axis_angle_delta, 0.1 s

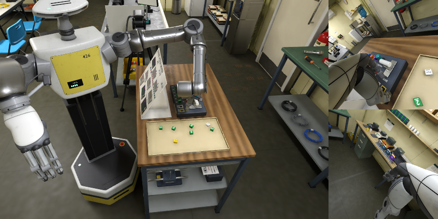R 606 -222 423, 0 0 -100, 100 0 0, 104, tips 9 -10 133, 25 112 135, 7 113 135, -11 113 131. L 424 473 115, -1 1 -100, 55 -84 -1, 24, tips 14 -23 134, 16 -79 135, 7 -47 80, -11 -43 71. Base. Camera 1033 -152 899, -59 43 -69, 57 82 3

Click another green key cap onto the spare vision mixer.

right position: 0.0 0.0 0.0
left position: 3.8 -1.1 -2.4; rotation: -0.04 -0.05 -1.00 9.4; thumb: 0.0 0.0 0.0; index: 0.0 0.0 0.0; middle: 0.0 0.0 0.0; ring: 0.0 0.0 0.0
base: 0.0 0.0 0.0
